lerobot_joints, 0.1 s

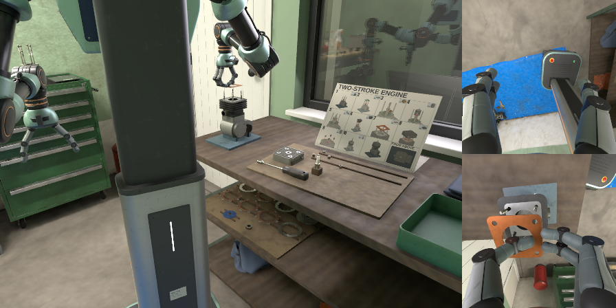R joints 16 41 97 41 -111 -102, 487 -458 265, 0 0 -100, -29 96 0, 9, tips 0 -15 129, 12 11 131, -12 11 131. L joints -29 17 132 16 -101 102, 277 258 165, -1 0 -100, 0 -100 0, 126, tips 0 75 145, 12 -74 147, -12 -74 147. Torso joints 873. Base. Camera -801 109 540, 84 -38 -40, -42 -91 -2
{"right_j1.pos": 15.6, "right_j2.pos": 40.5, "right_j3.pos": 97.5, "right_j4.pos": 41.3, "right_j5.pos": -110.5, "right_j6.pos": -102.0, "right_grip.pos": 7, "right_thumb_x.pos": 0.0, "right_thumb_y.pos": -15.1, "right_thumb_z.pos": 129.4, "right_index_x.pos": 11.5, "right_index_y.pos": 10.8, "right_index_z.pos": 130.8, "right_middle_x.pos": -11.5, "right_middle_y.pos": 10.6, "right_middle_z.pos": 130.9, "left_j1.pos": -28.7, "left_j2.pos": 17.2, "left_j3.pos": 132.0, "left_j4.pos": 16.4, "left_j5.pos": -101.0, "left_j6.pos": 101.9, "left_grip.pos": 100, "left_thumb_x.pos": 0.0, "left_thumb_y.pos": 75.1, "left_thumb_z.pos": 145.5, "left_index_x.pos": 11.5, "left_index_y.pos": -74.1, "left_index_z.pos": 146.5, "left_middle_x.pos": -11.5, "left_middle_y.pos": -74.1, "left_middle_z.pos": 146.5, "t1.pos": 872.7, "forward.pos": 0.0, "left.pos": 0.0, "turn_left.pos": 0.0}

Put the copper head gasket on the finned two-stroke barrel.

{"right_j1.pos": 16.3, "right_j2.pos": 38.9, "right_j3.pos": 97.4, "right_j4.pos": 39.4, "right_j5.pos": -111.1, "right_j6.pos": -103.9, "right_grip.pos": 0, "right_thumb_x.pos": 0.0, "right_thumb_y.pos": -11.5, "right_thumb_z.pos": 126.9, "right_index_x.pos": 11.5, "right_index_y.pos": 8.0, "right_index_z.pos": 129.4, "right_middle_x.pos": -11.5, "right_middle_y.pos": 9.2, "right_middle_z.pos": 130.3, "left_j1.pos": -28.8, "left_j2.pos": 17.2, "left_j3.pos": 132.2, "left_j4.pos": 16.4, "left_j5.pos": -101.0, "left_j6.pos": 101.9, "left_grip.pos": 100, "left_thumb_x.pos": 0.0, "left_thumb_y.pos": 75.1, "left_thumb_z.pos": 145.5, "left_index_x.pos": 11.5, "left_index_y.pos": -74.1, "left_index_z.pos": 146.5, "left_middle_x.pos": -11.5, "left_middle_y.pos": -74.1, "left_middle_z.pos": 146.5, "t1.pos": 872.7, "forward.pos": 0.0, "left.pos": 0.0, "turn_left.pos": 0.0}
